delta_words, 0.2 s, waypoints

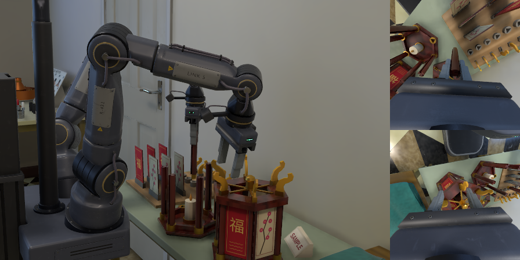R 91 349 1158, -13 96 26, -45 -29 84, 56. L 7 406 1640, 0 100 0, 19 0 98, 21. Base. Camera 642, 1 22 98, 100 -2 0

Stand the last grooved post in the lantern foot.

R right 0 L left 15 down 7 near 61 cw 1 close 21 B500500500
